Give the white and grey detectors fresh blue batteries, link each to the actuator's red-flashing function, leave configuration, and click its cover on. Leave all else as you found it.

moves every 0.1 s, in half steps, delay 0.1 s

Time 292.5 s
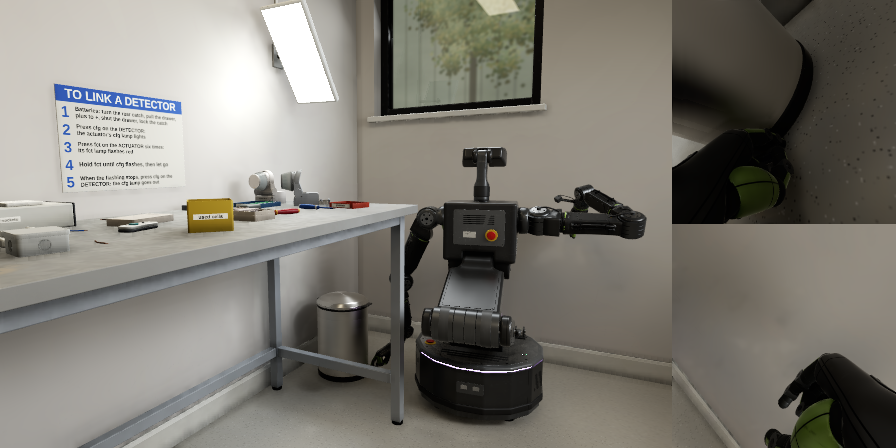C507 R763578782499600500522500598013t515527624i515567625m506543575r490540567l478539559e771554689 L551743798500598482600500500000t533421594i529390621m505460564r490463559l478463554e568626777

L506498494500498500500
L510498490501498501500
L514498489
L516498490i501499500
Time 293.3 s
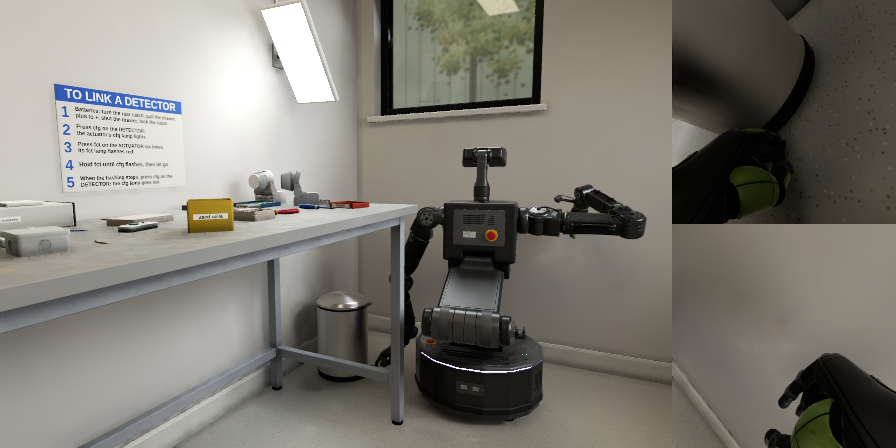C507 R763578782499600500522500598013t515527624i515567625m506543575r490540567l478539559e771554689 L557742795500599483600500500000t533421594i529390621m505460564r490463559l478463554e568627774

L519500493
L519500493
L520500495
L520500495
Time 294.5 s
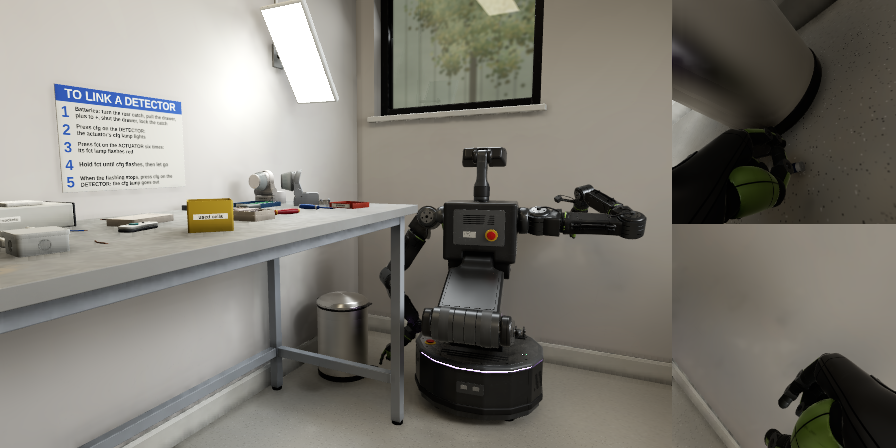C507 R763578782499600500522500598013t515527624i515567625m506543575r490540567l478539559e771554689 L562731791499600490600500492000t533421594i529390621m505460564r490463559l478463554e554620767

L488448467513524496500e446456463
L491460476509518497500e464468465
L495480489504510499500
hold
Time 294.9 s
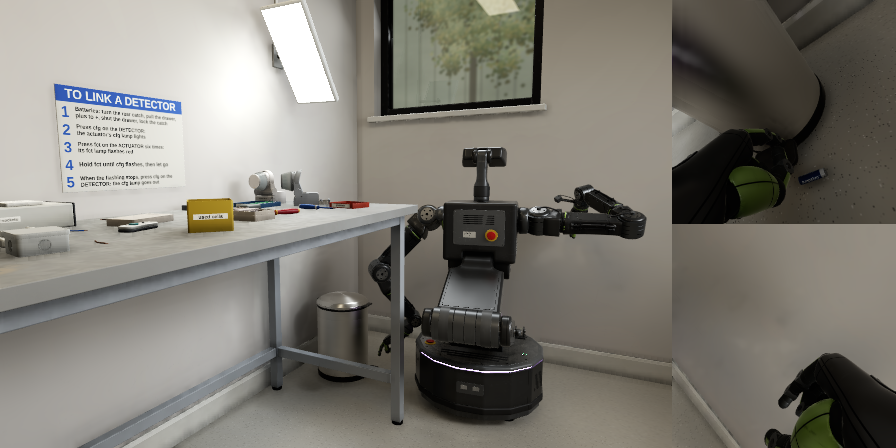C507 R763578782499600500522500598013t515527624i515567625m506543575r490540567l478539559e771554689 L559719784500600500596500473000t533421594i529390621m505460564r490463559l478463554e541610760

hold
hold
Lt500505506i498501501
Lt498522520i494502501m501499502r500499501
Lt491555532i490503502m501499505r500499503l500500501
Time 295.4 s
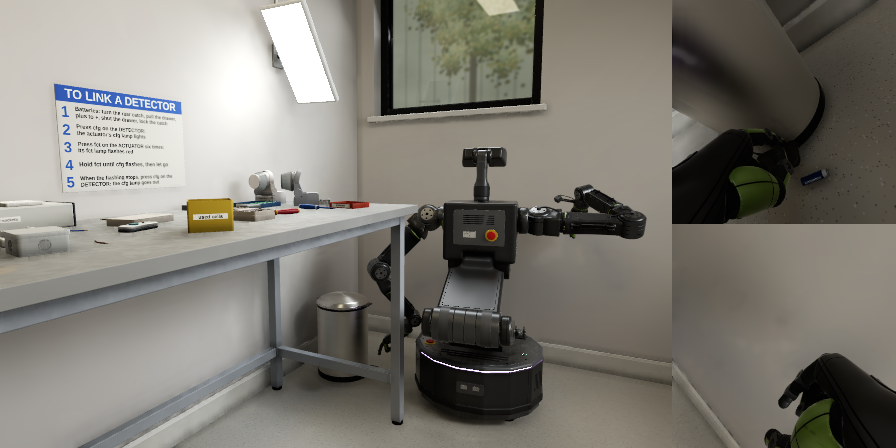C507 R763578782499600500522500598013t515527624i515567625m506543575r490540567l478539559e771554689 L559719784500600500596500473000t533422595i529390621m505460564r490463559l478463554e541610760

L500498500t487570525i491504502m501497508l501500502
Lt485564509i492503501m500498506r500498505l501499504
Lt490542497m500498505r500499504l501499503
Lr500499503
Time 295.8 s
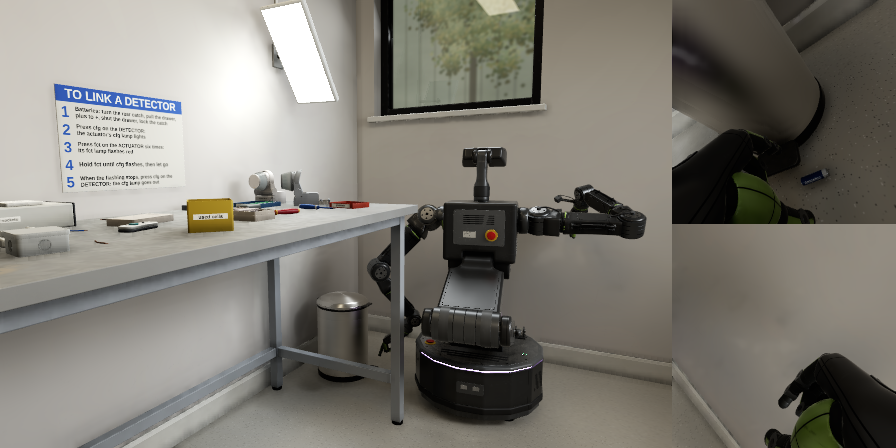C507 R763578782499600500522500598013t515527624i515567625m506543575r490540567l478539559e771554689 L559719784500600500596500473051t521491627i518394624m506458572r490461562l479463557e541610760

Ll500499501
Lt499503499r500499501
Ll500499501
hold
hold
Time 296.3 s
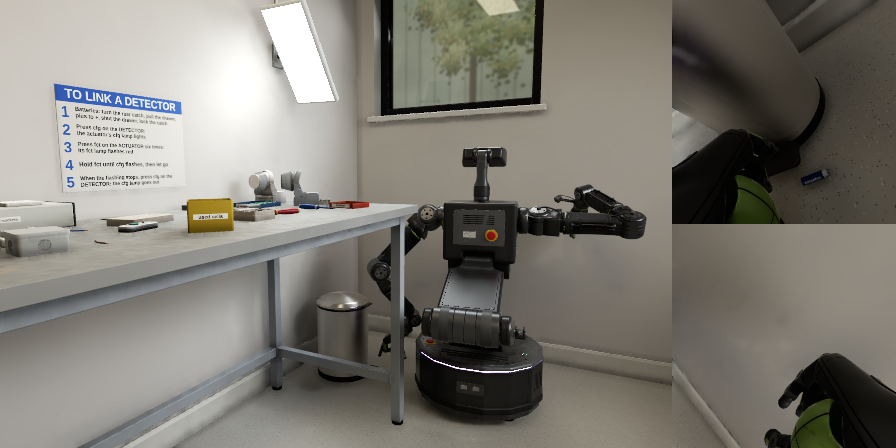C507 R763578782499600500522500598013t515527624i515567625m506543575r490540567l478539559e771554689 L559719784500600500596500473072t515512623i515394623m506457574r490460566l479461559e541610760

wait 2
L494506508489506505500t500498500i500504501
L488512517479510509500t500489501i500518502
L485514519474512511500t500486501
L484516518471512511500t500485501i500514501
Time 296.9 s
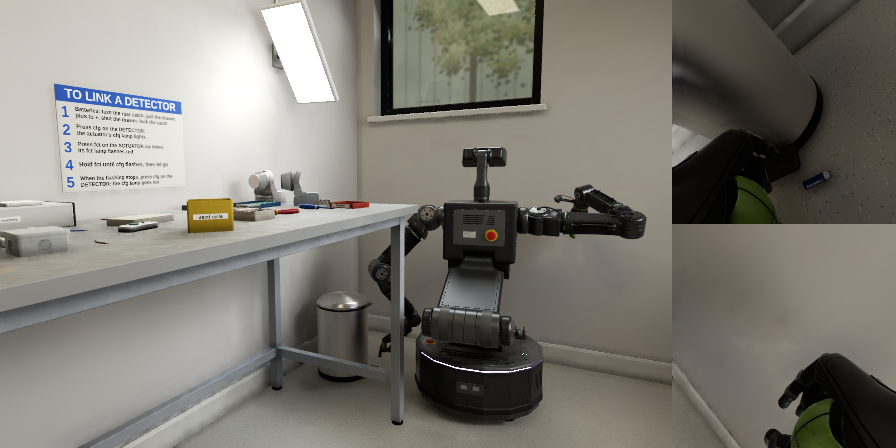C507 R763578782499600500522500598013t515527624i515567625m506543575r490540567l478539559e771554689 L557720786496599490595501468059t515505624i515406625m506457574r490460566l479461559e542611762

L484516518471512511500t500487500i500511500
L484516518474512511500t500487500i500511500
L484520518473512512500t500487500i500510500
L486526517473510512500t500489500i500512500
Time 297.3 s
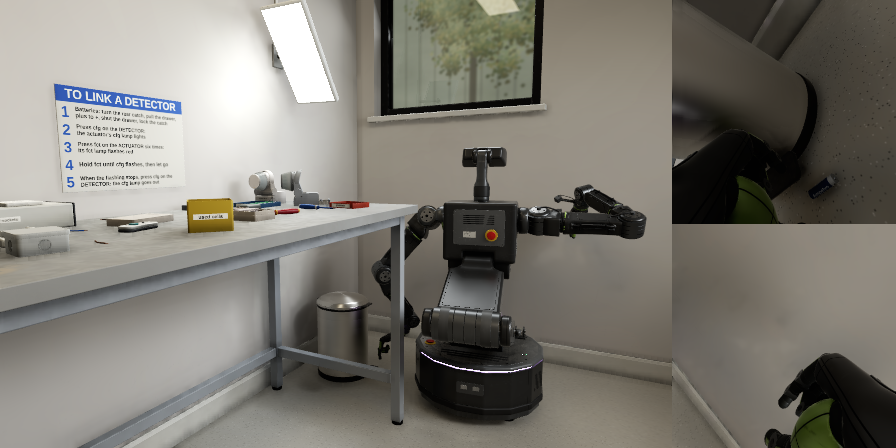C507 R763578782499600500522500598013t515527624i515567625m506543575r490540567l478539559e771554689 L553724789486594470591501459034t515488624i515421626m506457574r490460566l479461559e547615768

L488534511474506511500t500491500i500513500
L490538510477504511500t500491500i500506500
L491538508480502511500t500494500i500503499
L494534506483500508500t500497499i500507498m500500499
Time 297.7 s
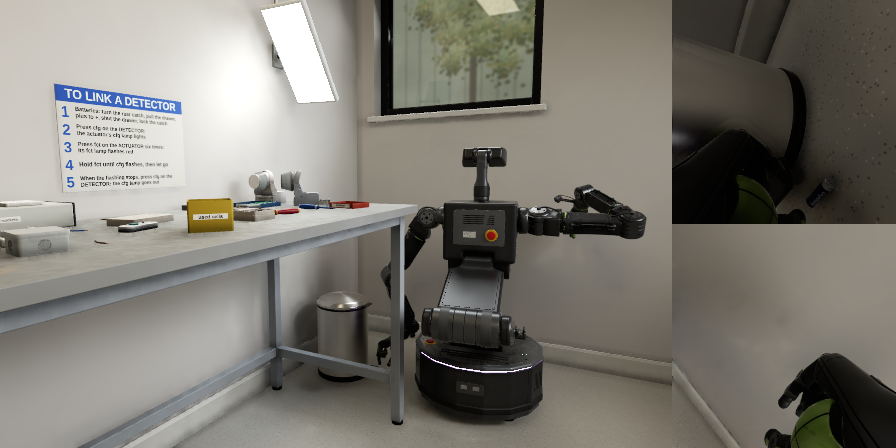C507 R763578782499600500522500598013t515527624i515567625m506543575r490540567l478539559e771554689 L550733791476584452589500455016t515475625i515433626m506457574r490460566l479461559e562624775

L497518503t500497500i500503500m500499500
Lt500496499i500503499
L497500500t500490498i501508498m500500498r500500498l500500498
Lt500499500i500501500m500500501r499500500l501500500
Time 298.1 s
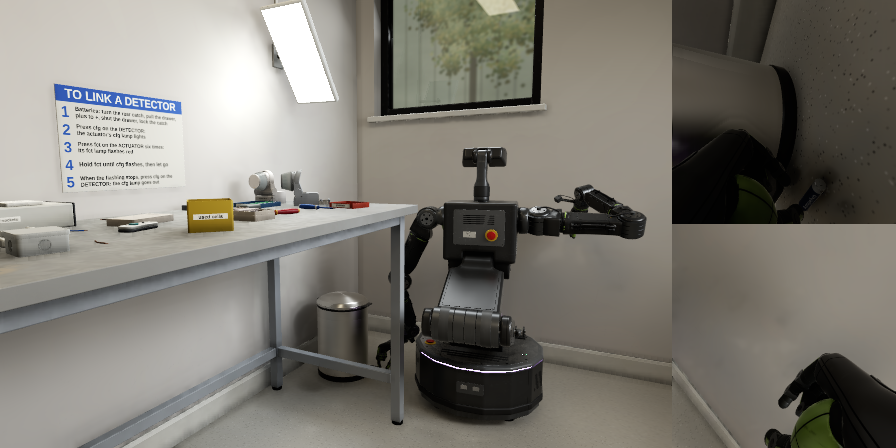C507 R763578782499600500522500598013t515527624i515567625m506543575r490540567l478539559e771554689 L550735791474582449589500455010t515472624i516437625m506456574r490460566l479461559e567626777

L500500500t501495499i501505499m500500499r500500499l500500499
Lt500505501i499493501m500500502r500500501l500500501
L503504497499502501500i499494501m500500501r500500501l500500501
L504508496
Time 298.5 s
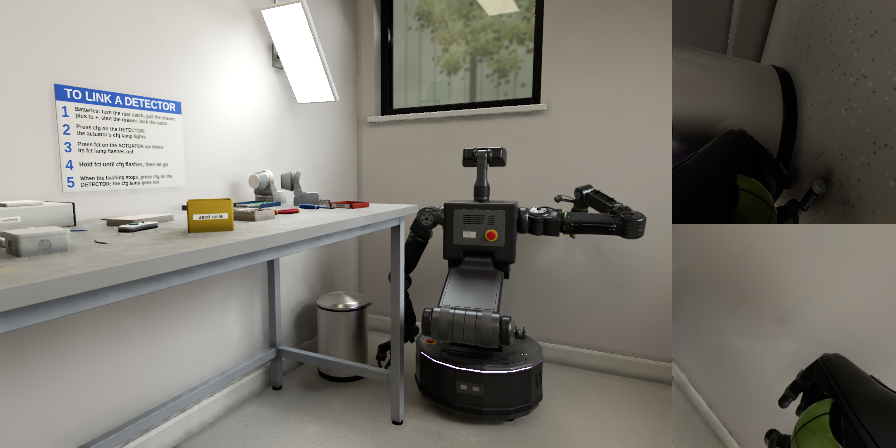C507 R763578782499600500522500598013t515527624i515567625m506543575r490540567l478539559e771554689 L550735791474582449589500455007t516469623i516438624m506456574r490460565l478461559e567626777

L506508497
L503508500
L500510500
L500512500
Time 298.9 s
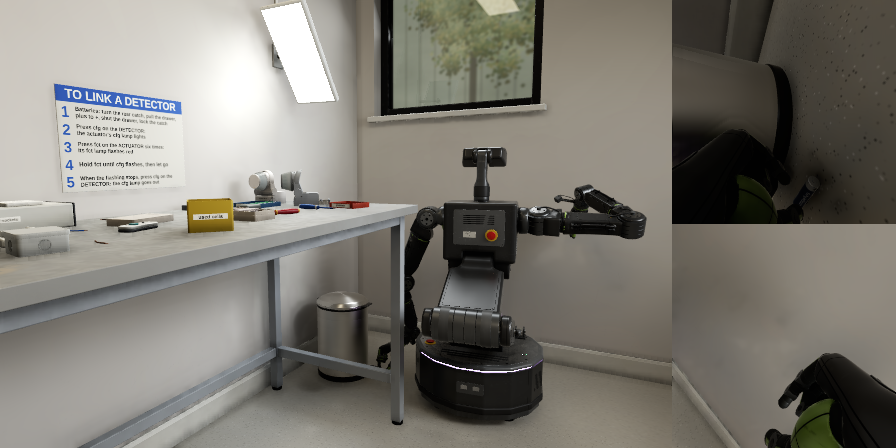C507 R763578782499600500522500598013t515527624i515567625m506543575r490540567l478539559e771554689 L551737790473582449589500454012t515473624i515435625m506456574r490460566l478461560e570627777

L500512500
L500510500
L500508500
L501508501
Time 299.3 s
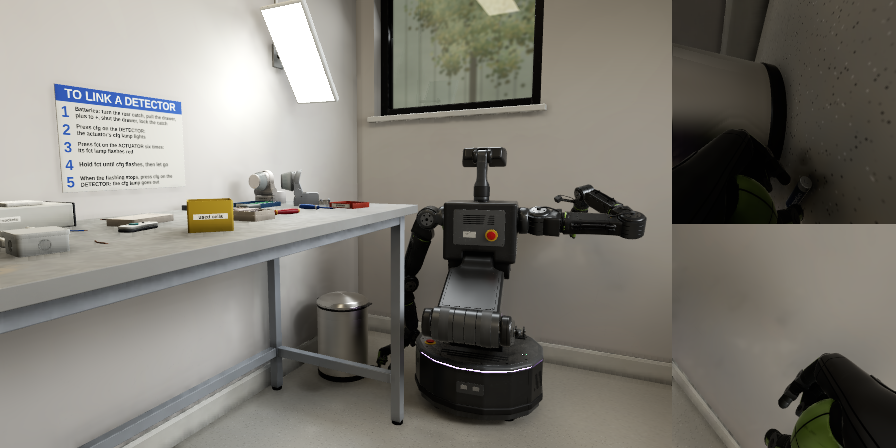C507 R763578782499600500522500598013t515527624i515567625m506543575r490540567l478539559e771554689 L550740790473582449589500454012t515473624i515435625m506456574r490460566l478461560e575628778

L503506500
L500504500
L500506500
L500506500
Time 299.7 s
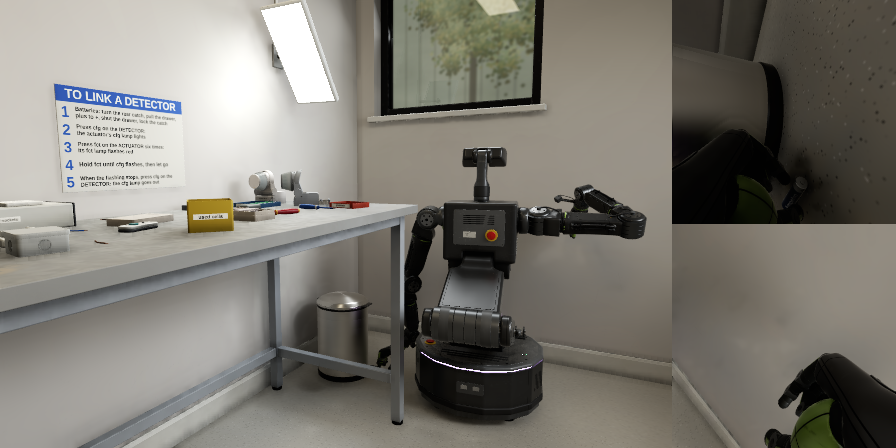C507 R763578782499600500522500598013t515527624i515567625m506543575r490540567l478539559e771554689 L551741790473582449589500454012t515473624i515435625m506456574r490460566l478461560e580629779

L499504501
L501504501
L501506501
L499506501
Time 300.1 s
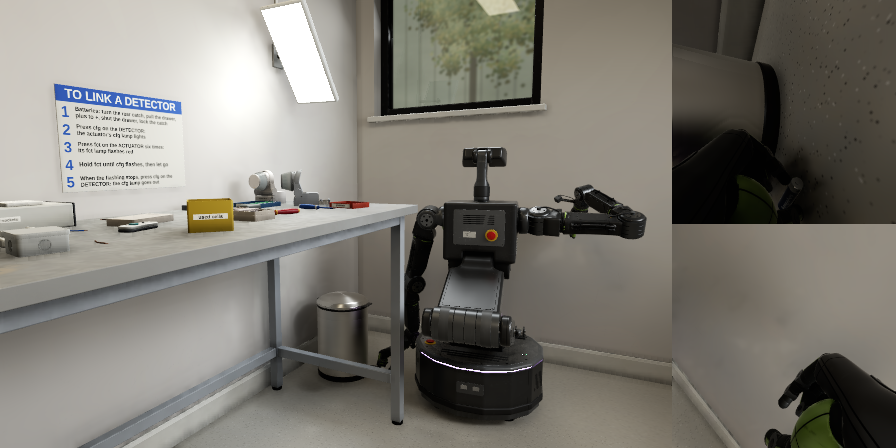C507 R763578782499600500522500598013t515527624i515567625m506543575r490540567l478539559e771554689 L551742790474582449589500454012t515473624i515435625m506456574r490460566l478461560e583630780

L500500500
Lt501498501
hold
Lt501499500
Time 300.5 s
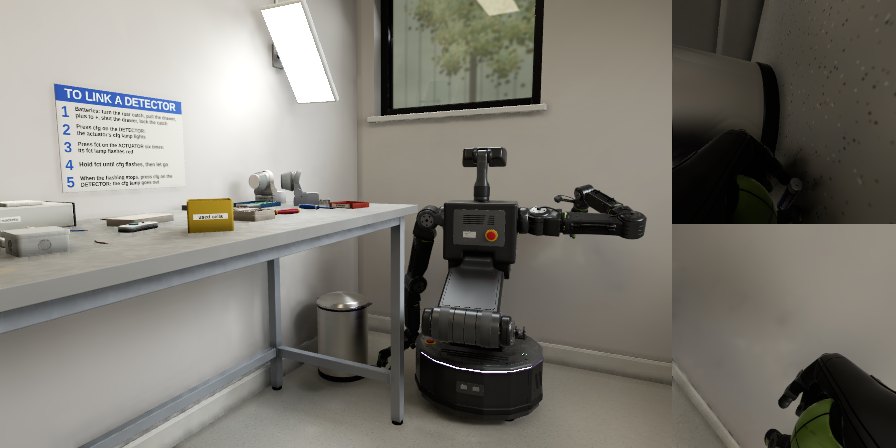C507 R763578782499600500522500598013t515527624i515567625m506543575r490540567l478539559e771554689 L551742790473582449589500454013t514473624i515435625m506456574r490460566l478461560e585630781

hold
hold
L500498497
L502496496t502498500
L506496497t501499500
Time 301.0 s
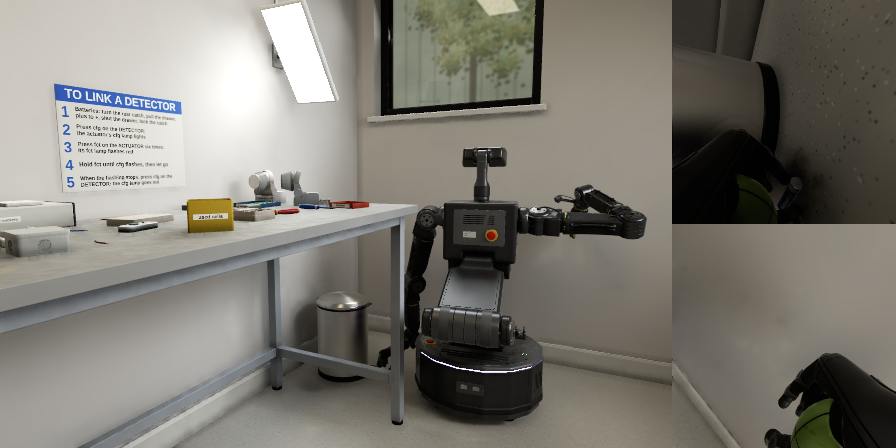C507 R763578782499600500522500598013t515527624i515567625m506543575r490540567l478539559e771555689 L551742790473582449589500454012t515472624i515435625m506456574r490460566l478461560e584630780

L510498496501500499500
L511500492507500496500t499501500
L512500489514500492500
L512496486521500488500
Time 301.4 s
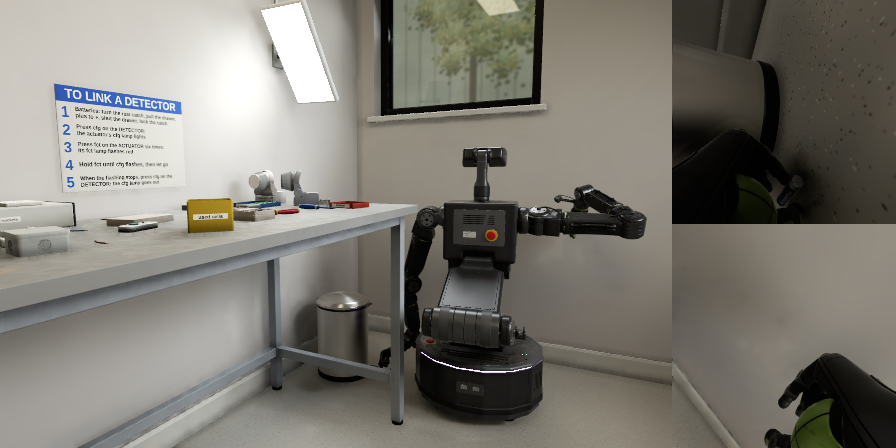C507 R763578782499600500522500598013t515527624i515567625m506543575r490540567l478539559e771554689 L553742789475584452589500454012t515472624i515434625m506456574r490460566l478461560e578629778

L513496485527500485500
L512496486531500484500
L510498487533500482500
L507498487533500482500
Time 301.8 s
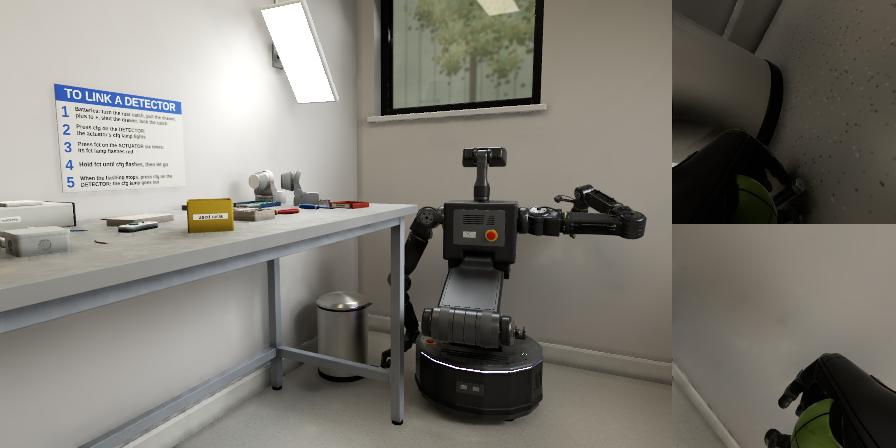C507 R763578782499600500522500598013t515527624i515567625m506543575r490540567l478539559e771554689 L556741787485595472589501454012t515472624i515434625m506456574r490460566l478461560e565626770

L506498489530500482500
L504496490529500484500
L503498492527500485500
L502500496517500492500
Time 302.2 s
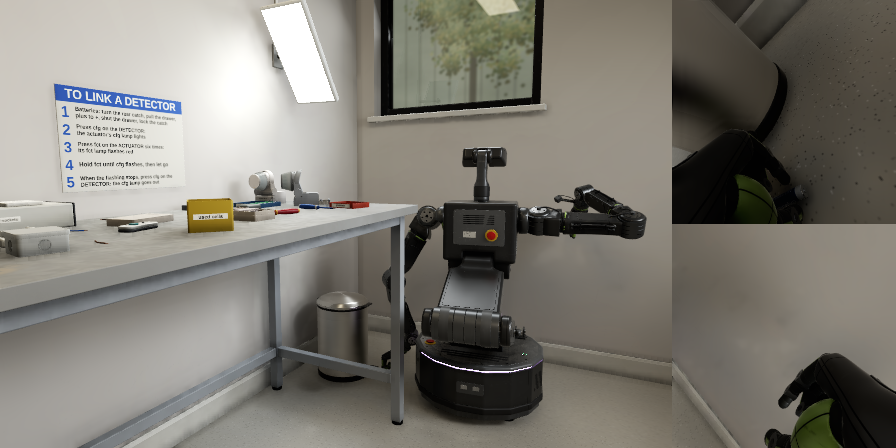C507 R763578782499600500522500598013t515527624i515567625m506543575r490540567l478539559e771554689 L558741785499600497589500454012t515472624i515434625m506456574r490460566l478461560e558623761

hold
hold
hold
hold
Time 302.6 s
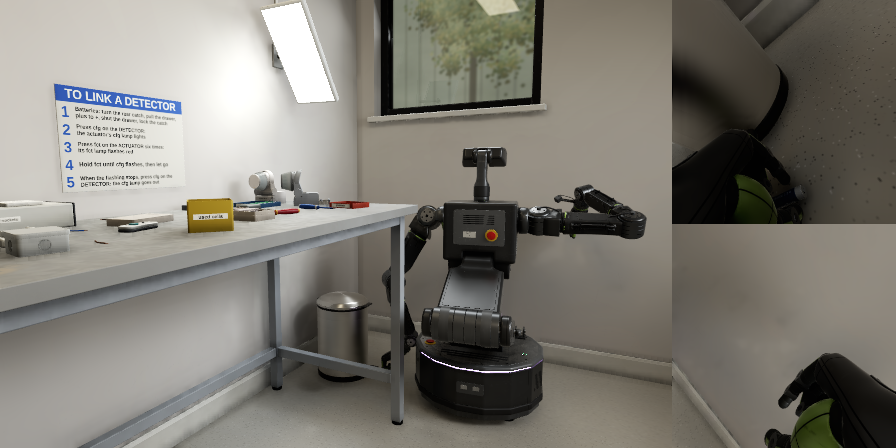C507 R763578782499600500522500598013t515527624i515567625m506543575r490540567l478539559e771554689 L558741785499600500589501454012t515472624i515434625m506456574r490460566l478461560e558623761

hold
hold
L500500497i500499500
L496500493
L495500491
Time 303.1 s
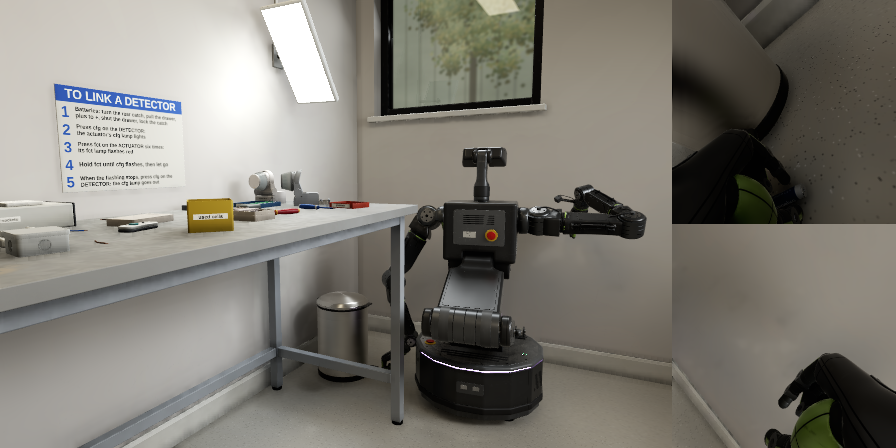C507 R763578782499600500522500598013t515527624i515567625m506543575r490540567l478539559e771554689 L558741785499600500589500454012t515472624i515434625m506456574r490460566l478461560e558623760

L497500494
L499502499
L500504500
L500504500
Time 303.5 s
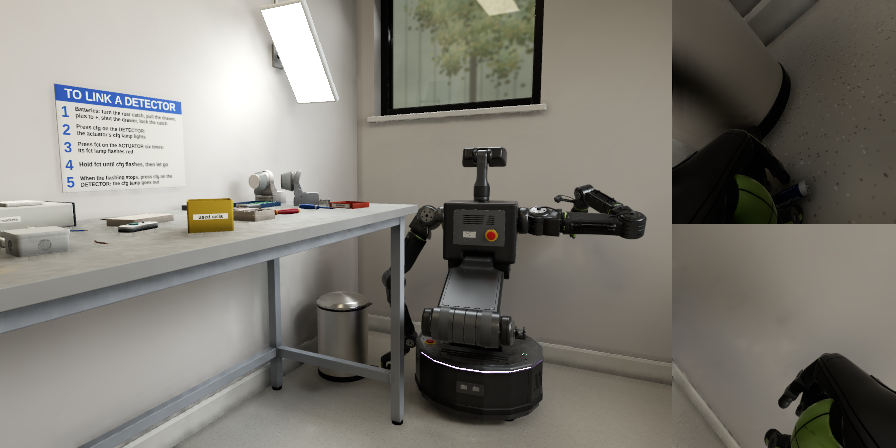C507 R763578782499600500522500598013t515527624i515567625m506543575r490540567l478539559e771554689 L557742784499600500589501454012t515472624i515434625m506456574r490460566l478461560e558623760

hold
L500502500
L500500500
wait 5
Lt500501500
L500498500t500495500i500504500
hold
Li500504500
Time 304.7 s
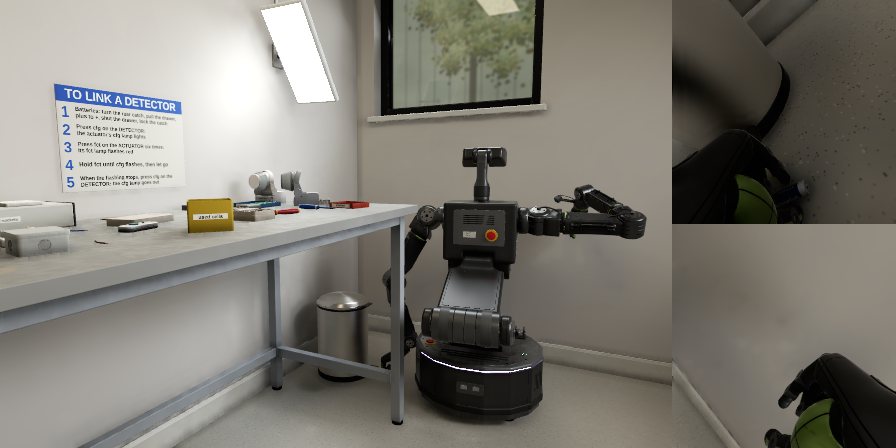C507 R763578782499600500522500598013t515527624i515567625m506543575r490540567l478539559e771554689 L557742784499600500589500454012t515472624i515434625m506456574r490460566l478461560e558623760

Lt500496500i500504500
Lt500496500i500504500
Lt500496500i500504500
Lt500499500i500501500
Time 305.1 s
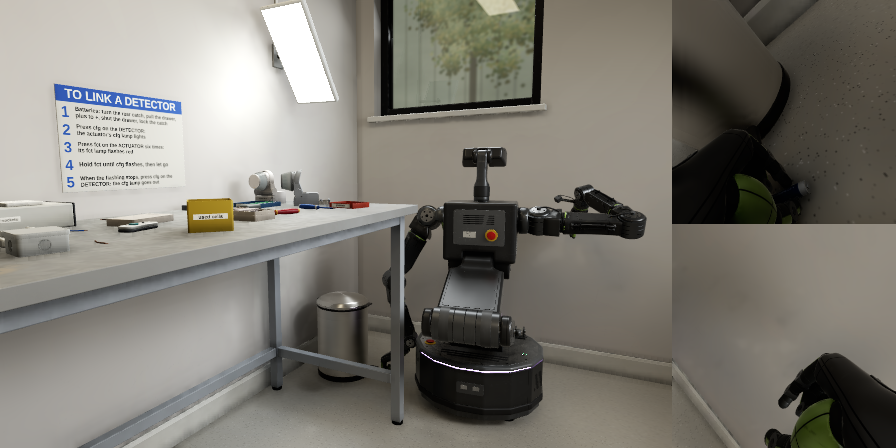C507 R763578782499600500522500598013t515527624i515567625m506543575r490540567l478539559e771554689 L557742784499600500589501454003t515466625i515440626m506456574r490460566l478461560e558623760

Lt501493498i501507498m500500499r500500499l500500499
Lt501487495i502513495m500500497r500500497l501500497
Lt502484494i503516494
Lm500500497r500500497l501499497
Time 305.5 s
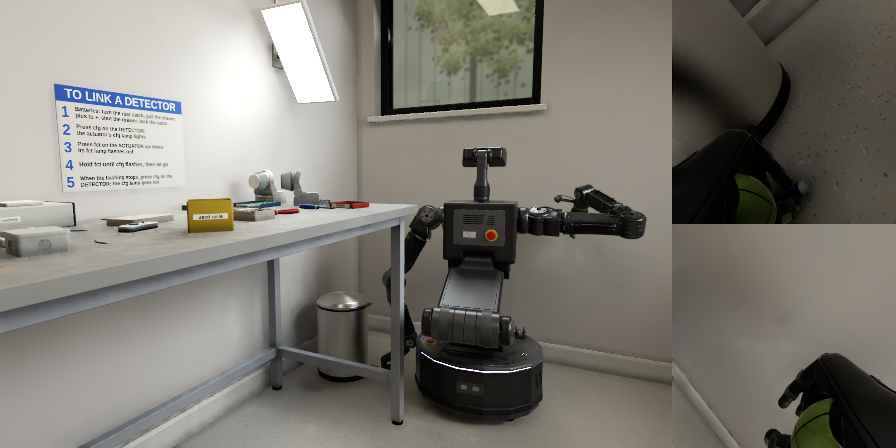C507 R763578782499600500522500598013t515527624i515567625m506543575r490540567l478539559e771554689 L557742784499600500589501454001t515464624i516441625m506456573r490460564l479461558e558623760

Lt502484494i503516494m500500497r500500497l501500497
Lt501484495m500500497l500500498e495498515
Lm500500497r500500497l500500498
L499498501e495496518
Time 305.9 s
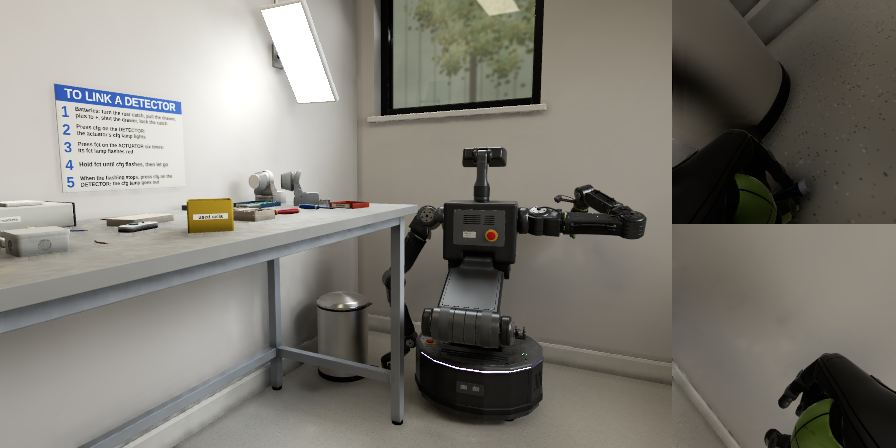C507 R763578782499600500522500598013t515527624i515567625m506543575r490540567l478539559e771555689 L557742784499600500589501454000t515464624i516441625m506456569r490460561l479461555e558623761

L500494500m500500497r500499497l500499498
L500486500
L500474497m500500497r500499498l500499498
L497466500
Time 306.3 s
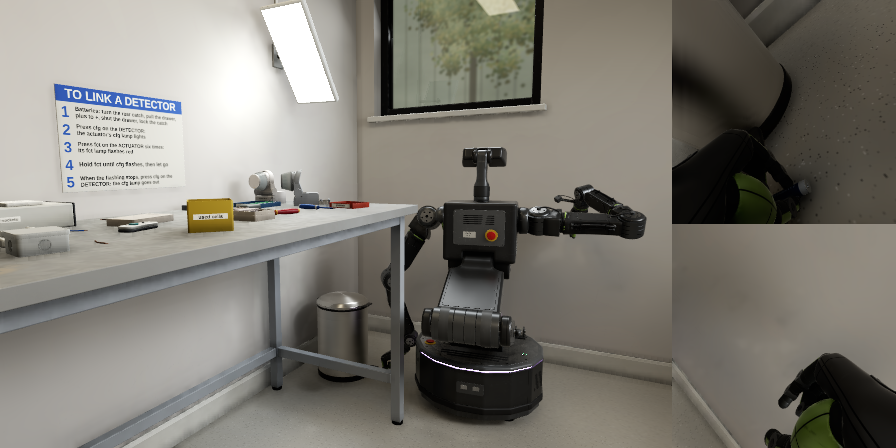C507 R763578782499600500522500598013t515527624i515567625m506543575r490540567l478539559e771554689 L557740784499600500589501454000t515464624i516441625m507456566r490459558l478459553e556622763

L500462500t502484494m500499497r500499499l500499499e464474515
L500468500e471478522
hold
Lr499499499
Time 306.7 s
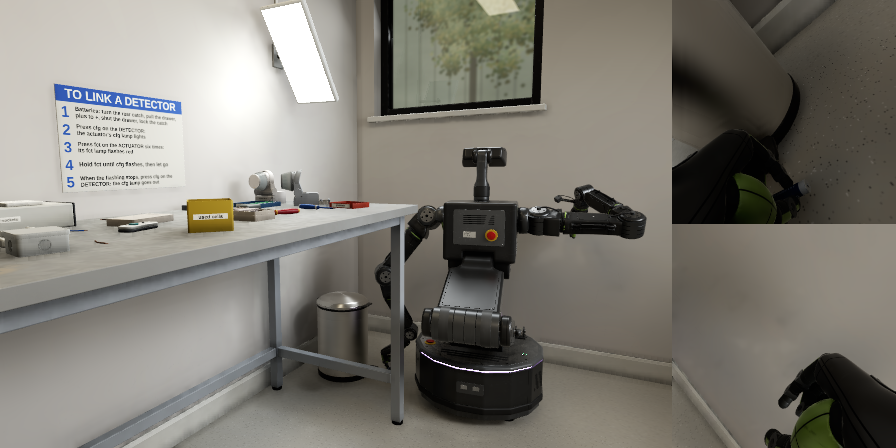C507 R763578782499600500522500598013t515527624i515567625m506543575r490540567l478539559e771554689 L557733784499600500589501454001t515464624i516441625m507455563r490458557l478458551e549617766

hold
hold
L500472506499500499500
L501446513
L504430521
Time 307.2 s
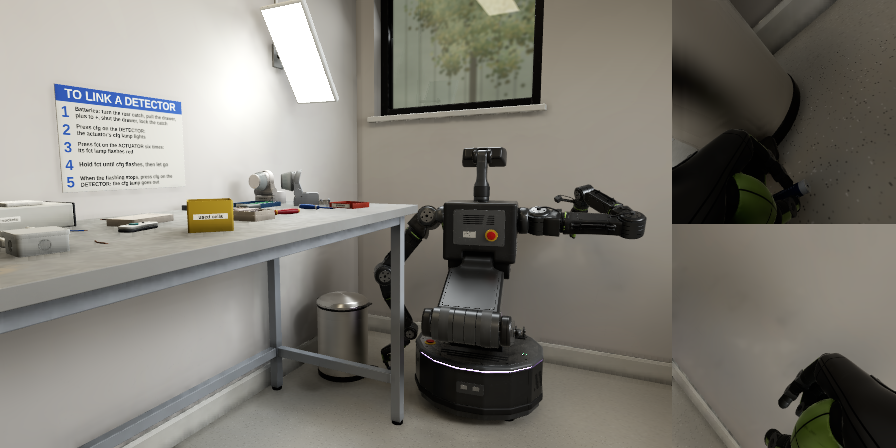C507 R763578782499600500522500598013t515527624i515567625m506543575r490540567l478539559e771554689 L557728785500600500589500454001t516464624i516441625m507455563r490458556l478458551e544613767

L508422531499504499500
L513418546499508499500
L520420561500510500500
L524422568500512500500
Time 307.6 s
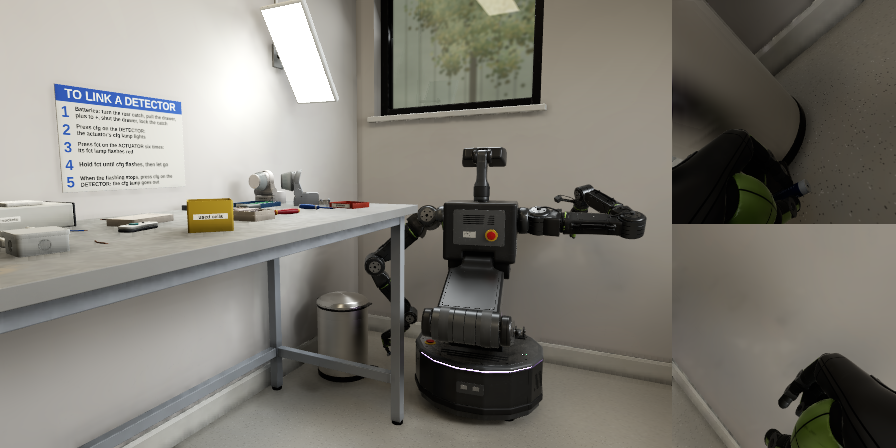C507 R763578782499600500522500598013t515527624i515567625m506543575r490540567l478539559e771554689 L559714792500600499587499451001t516464624i516441625m507455563r490458556l478458551e537605772

L525424570500514500500
L525424570500514500500
L525424570500514500500
L523422567500516500500
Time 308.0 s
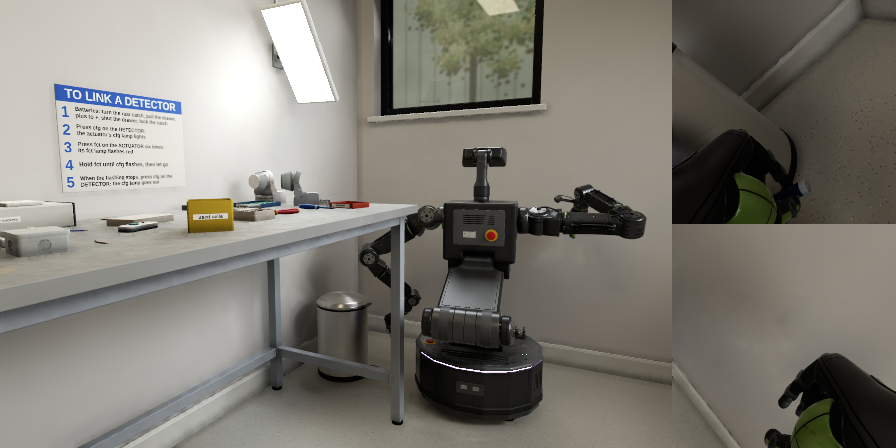C507 R763578782499600500522500598013t515527624i515567625m506543575r490540567l478539559e771554689 L564696807500600499582500443001t516464624i516441625m507455563r490458556l478458551e532596780

L524420566501520499500
L523418561500524500500
L521416560500526500500
L520414558499528499500
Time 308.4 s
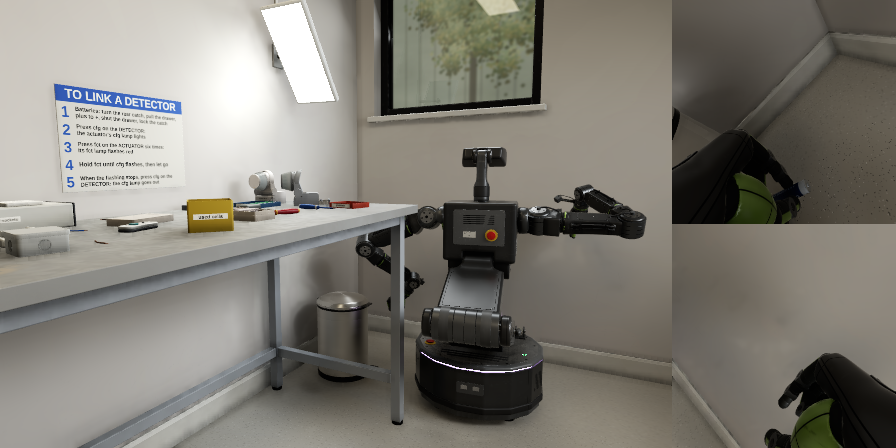C507 R763578782499600500522500598013t515527624i515567625m506543575r490540567l478539559e771554689 L570676823500600500571500429001t516464624i516441625m507455563r490458556l478458551e528582789

L519414557499532499500
L516412554500534500500
L517410553501534499500
L519410551501534499500
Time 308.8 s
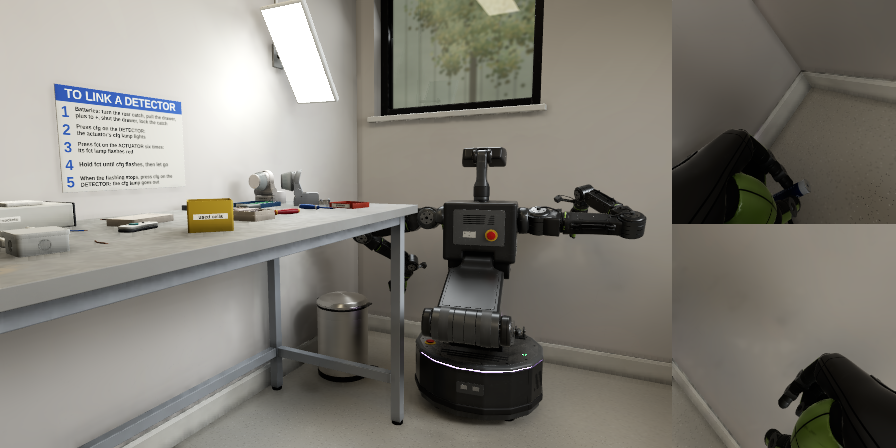C507 R763577782500600500522500598013t515527624i515567625m506543575r490540567l478539559e771554689 L575657835500600499551499414001t516464624i516441625m507455563r490458556l478458551e525565794

L519410548500536500500
L519410546499536499500
L520410541499536499500
L522410537500536500500e506420489
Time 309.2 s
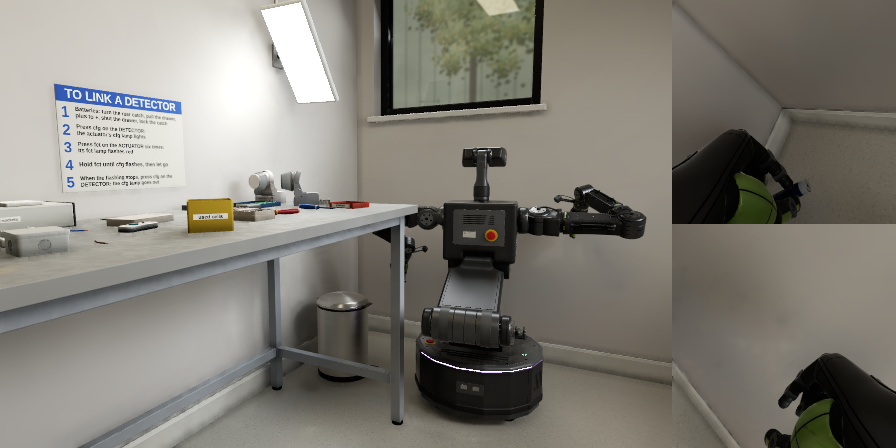C507 R763577782500600500522500598013t515527624i515567625m506543575r490540567l478539559e771555689 L579637845500600499526499403001t516464624i516441625m507455563r490458556l478458551e525545795

L522410534501534499500e507424482
L523410530501534499500
L524410525500536500500
L524412522499536499500
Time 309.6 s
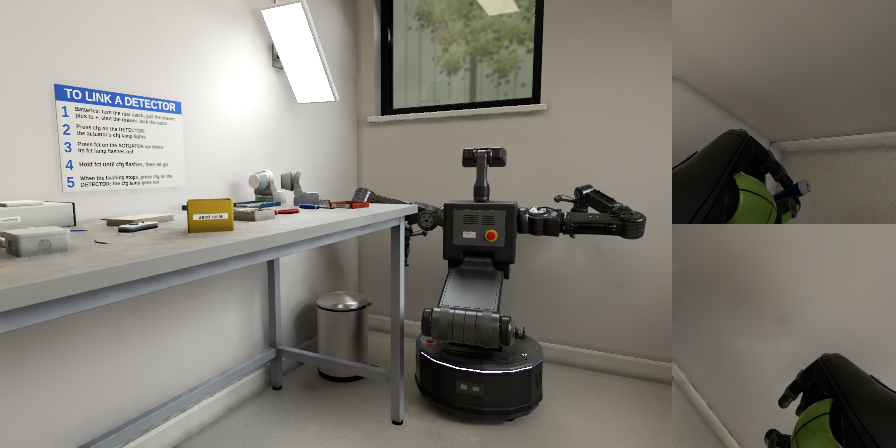C507 R763577782500600500522500598013t515527624i515567625m506543575r490540567l478539559e771555689 L584617852500600500499500400001t516464624i516441625m507455563r490458556l478458551e527528791

L522410523499536499500
L524410525500536500500t503485495
L525410523500534500500
L525412523499534499500e523456481
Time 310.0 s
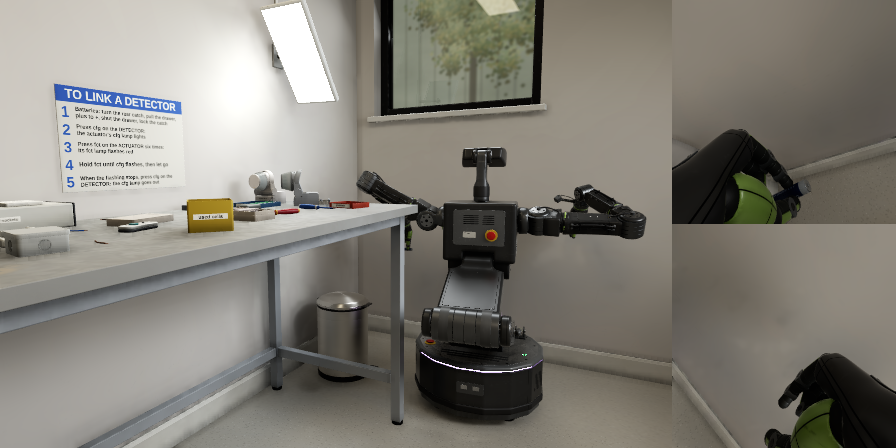C507 R763577782500600500522500598013t515527624i515567625m506543575r490540567l478539559e771555689 L589597856500600500471499404001t516464624i516441625m507455563r490458556l478458551e537508786

L524414525500534497500
L521430519500530497500
L517448512500524500500
L508474506
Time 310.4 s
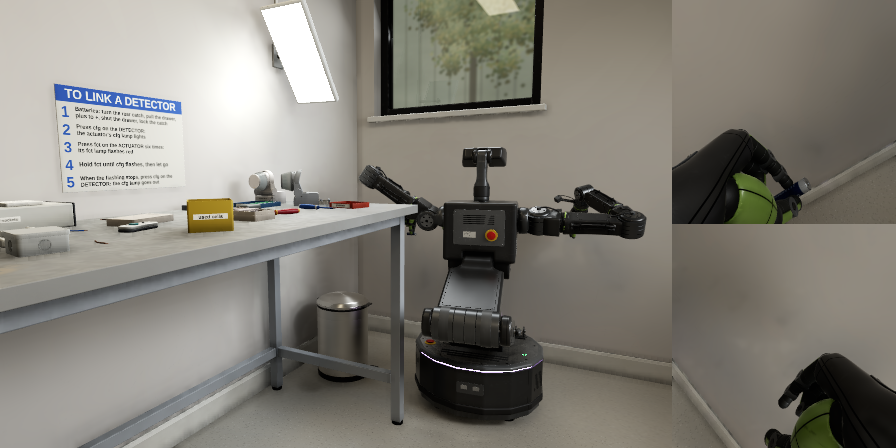C507 R763577782500600500522500598013t515527624i515567625m506543575r490540567l478539559e771555689 L594581860501600500452500412001t517464624i516441625m507455563r490458556l478458551e534510784

L503492503
L500500500499500499500
hold
hold
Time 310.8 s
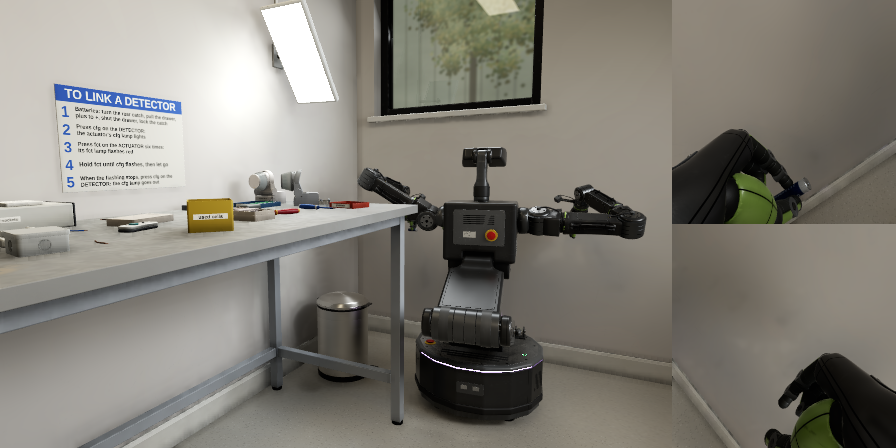C507 R763578782499600500522500598013t515527624i515567625m506543575r490540567l478539559e771555689 L595577861500600500447500415001t517464624i516441625m507455563r490458556l478458551e533512785

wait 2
R501498501
R501494501e500494500 L500494503t500484494e503490500
R499486501e500486500 L500488503e503482500
R499480501e500480500 L501480501e501478501
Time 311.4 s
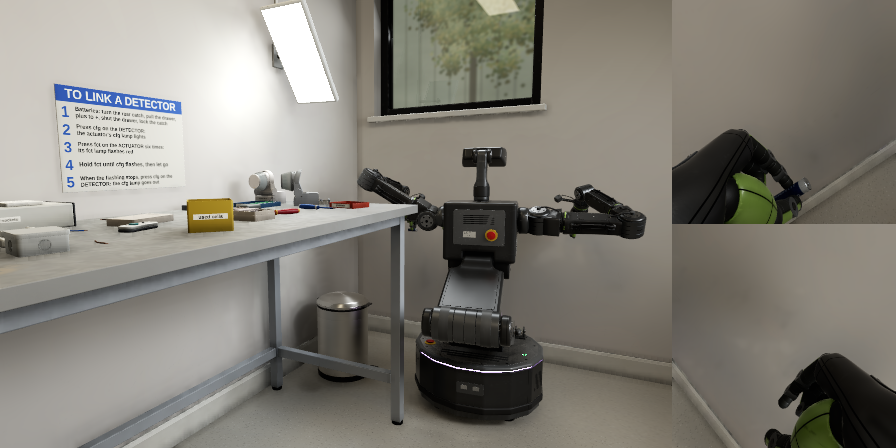C507 R763577782499600500522500598013t515527624i515567625m506543575r490540567l478539559e771553689 L595576861501600500447500415001t517464624i516441625m507455563r490458556l478458551e533510785

R501476501e500476500 L501476501e500474500
R501470501e500468500 L501470501e500468500
R501464501e500462500 L499464501e500464500
R499458501e500460500 L499456501e499460499
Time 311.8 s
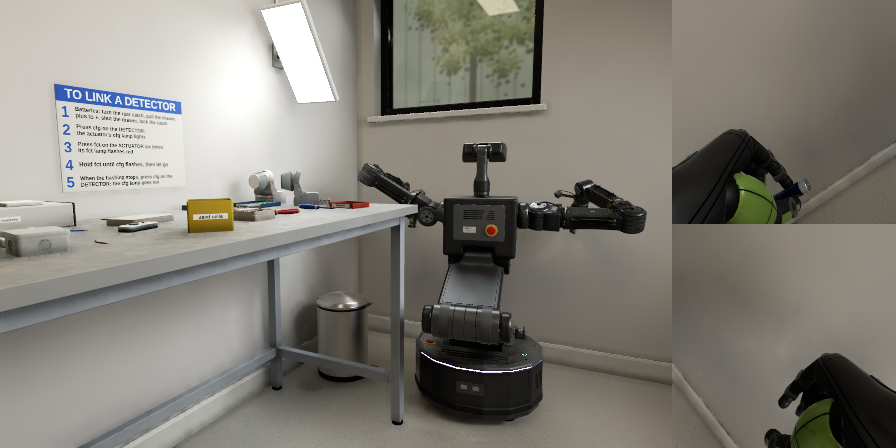C507 R763570782499600500522500598013t515527624i515567625m506543575r490540567l478539559e771546689 L595570861501600500447500415001t516464624i516441625m507455563r490458556l478458551e533503785

R499452501e501458501 L501452501e500458500
R501446501e501456504 L501448501e500458497
R501452501e500458503 L500454500e500460500
R501458501e500458500 L501458501e500460500
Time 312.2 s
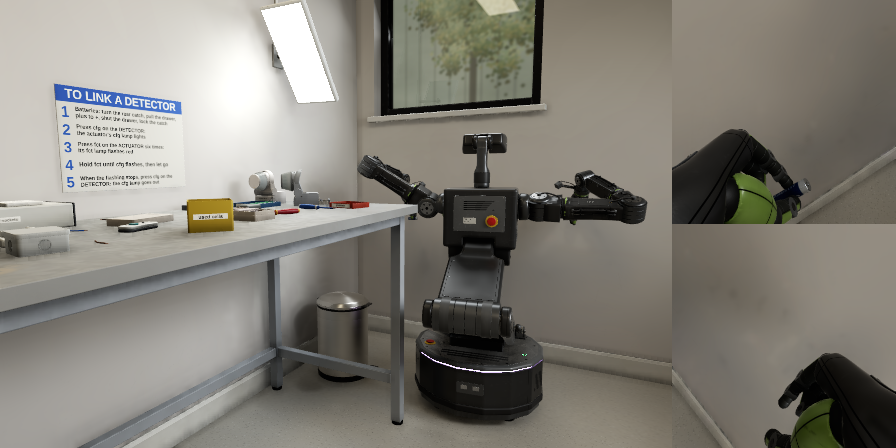C507 R763559782499600500522500598013t515527624i515567625m506543575r490540567l478539559e771537689 L595559861501600500447500415001t516464624i516441625m507455563r490458556l478458551e533494784

R501462501e499460499 L500462503e501460501
R500464500e500462500 L500462503e500460500
R499460501e500460500 L501460501e500460500
R500458503e501460501 L500458500e500460500
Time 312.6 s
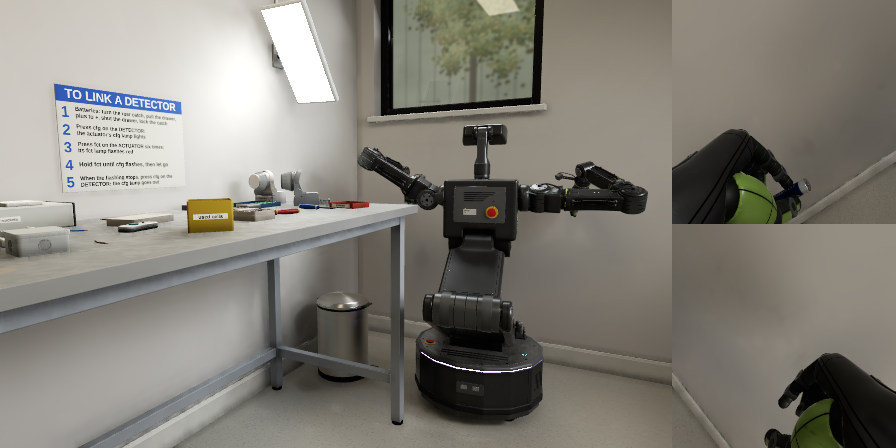C507 R763552782499600500522500598013t515527624i515567625m506543575r490540567l478539559e771530689 L595552861501600500447500415001t516464624i516441625m507455563r490458556l478458551e533487784

R501460501e500460500 L500460500e500460500
R501458501e500460500 L501460501e500460500
R500460500e500460500 L501460501e500460500
R500462500e500460500 L500460503e500460500
